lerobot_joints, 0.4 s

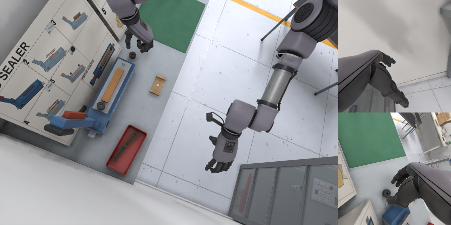R joints -36 34 117 50 -67 -101, 211 -355 54, 28 -21 -94, -21 94 -27, 37, tips 15 21 125, 23 73 126, 5 73 126, -11 40 66, -27 38 59. L joints 29 -16 35 148 31 -154, 567 -19 -4, 0 0 -100, -100 0 0, 96, tips 15 12 123, 26 -105 124, 5 -106 125, -16 -106 122, -40 -102 103. Torso joints 614. Base. Camera 674 -308 774, -29 14 -95, -10 98 18
{"right_j1.pos": -36.1, "right_j2.pos": 33.6, "right_j3.pos": 116.9, "right_j4.pos": 50.3, "right_j5.pos": -67.3, "right_j6.pos": -100.9, "right_grip.pos": 38, "right_thumb_x.pos": 15.3, "right_thumb_y.pos": 21.4, "right_thumb_z.pos": 124.7, "right_index_x.pos": 22.8, "right_index_y.pos": 73.2, "right_index_z.pos": 126.0, "right_middle_x.pos": 5.0, "right_middle_y.pos": 72.7, "right_middle_z.pos": 125.5, "right_ring_x.pos": -11.3, "right_ring_y.pos": 39.9, "right_ring_z.pos": 66.1, "right_little_x.pos": -27.1, "right_little_y.pos": 38.1, "right_little_z.pos": 59.4, "left_j1.pos": 28.8, "left_j2.pos": -16.1, "left_j3.pos": 35.2, "left_j4.pos": 147.5, "left_j5.pos": 30.8, "left_j6.pos": -153.7, "left_grip.pos": 100, "left_thumb_x.pos": 15.0, "left_thumb_y.pos": 12.0, "left_thumb_z.pos": 123.1, "left_index_x.pos": 25.9, "left_index_y.pos": -105.4, "left_index_z.pos": 124.4, "left_middle_x.pos": 5.0, "left_middle_y.pos": -106.2, "left_middle_z.pos": 125.3, "left_ring_x.pos": -16.1, "left_ring_y.pos": -106.3, "left_ring_z.pos": 121.7, "left_little_x.pos": -39.7, "left_little_y.pos": -102.0, "left_little_z.pos": 103.2, "t1.pos": 613.8, "forward.pos": 0.0, "left.pos": 0.0, "turn_left.pos": 0.0}

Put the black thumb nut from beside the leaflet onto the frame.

{"right_j1.pos": -25.7, "right_j2.pos": 35.6, "right_j3.pos": 106.2, "right_j4.pos": 64.5, "right_j5.pos": -79.1, "right_j6.pos": -103.0, "right_grip.pos": 37, "right_thumb_x.pos": 15.0, "right_thumb_y.pos": 21.4, "right_thumb_z.pos": 124.4, "right_index_x.pos": 22.8, "right_index_y.pos": 72.7, "right_index_z.pos": 126.2, "right_middle_x.pos": 5.0, "right_middle_y.pos": 71.7, "right_middle_z.pos": 125.5, "right_ring_x.pos": -11.3, "right_ring_y.pos": 39.7, "right_ring_z.pos": 66.6, "right_little_x.pos": -27.0, "right_little_y.pos": 38.3, "right_little_z.pos": 59.5, "left_j1.pos": 28.6, "left_j2.pos": -16.1, "left_j3.pos": 35.6, "left_j4.pos": 147.8, "left_j5.pos": 30.9, "left_j6.pos": -154.0, "left_grip.pos": 100, "left_thumb_x.pos": 15.0, "left_thumb_y.pos": 11.9, "left_thumb_z.pos": 123.1, "left_index_x.pos": 25.9, "left_index_y.pos": -105.4, "left_index_z.pos": 124.4, "left_middle_x.pos": 5.0, "left_middle_y.pos": -106.2, "left_middle_z.pos": 125.3, "left_ring_x.pos": -16.1, "left_ring_y.pos": -106.3, "left_ring_z.pos": 121.7, "left_little_x.pos": -39.7, "left_little_y.pos": -102.0, "left_little_z.pos": 103.2, "t1.pos": 613.7, "forward.pos": 0.0, "left.pos": -0.2, "turn_left.pos": 0.0}
